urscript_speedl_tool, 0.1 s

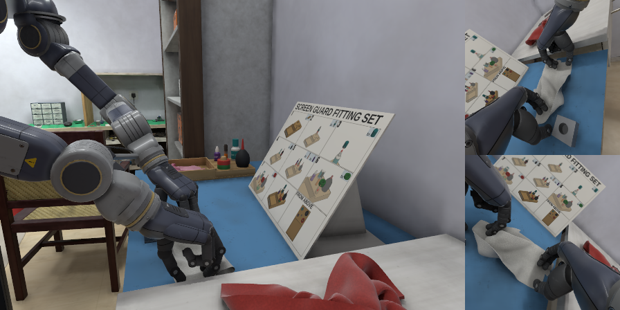R -65 293 425, 11 99 5, 92 -12 37, 26, tips 15 26 124, 24 67 125, 6 67 125, -10 40 66, -22 39 59. L -119 294 577, 3 100 -2, -90 3 44, 26, tips 15 -26 124, 23 -67 126, 6 -68 126, -10 -40 66, -21 -39 59. Base. Camera 310, 0 23 97, 100 0 0

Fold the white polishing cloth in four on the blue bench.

speedl(in_tool([0.000, 0.000, 0.000, 0.00, 0.00, 0.00]), a=5) # right
rq_move(188) # right
set_thumb([0.000, 0.000, 0.000]) # right
set_index([0.000, 0.000, 0.000]) # right
set_middle([0.000, 0.000, 0.000]) # right
set_ring([0.000, 0.000, 0.000]) # right
set_little([0.000, 0.000, 0.000]) # right
speedl(in_tool([0.000, 0.000, 0.000, 0.00, 0.00, 0.00]), a=5) # left
rq_move(186) # left
set_thumb([0.000, 0.000, 0.000]) # left
set_index([0.000, 0.000, 0.000]) # left
set_middle([0.000, 0.000, 0.000]) # left
set_ring([0.000, 0.000, 0.000]) # left
set_little([0.000, 0.000, 0.000]) # left
set_base([0.000, 0.000, 0.00])
